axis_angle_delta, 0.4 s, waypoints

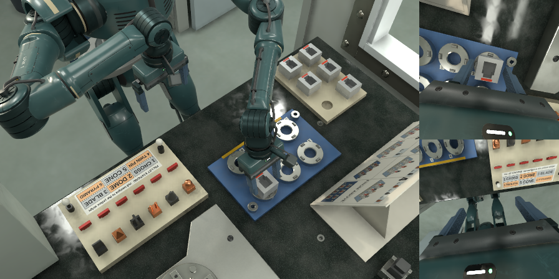R 333 -117 256, 0 0 -100, 0 -100 0, 110. L 605 -31 68, 26 -1 -97, -7 -100 -1, 66. Base. Camera 904 -463 1085, -41 34 -85, 67 74 -2

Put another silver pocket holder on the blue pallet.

right position: 0.0 0.0 0.0
left position: -0.6 4.2 4.2; rotation: -0.04 1.00 0.02 0.6
base: 0.0 0.0 0.0
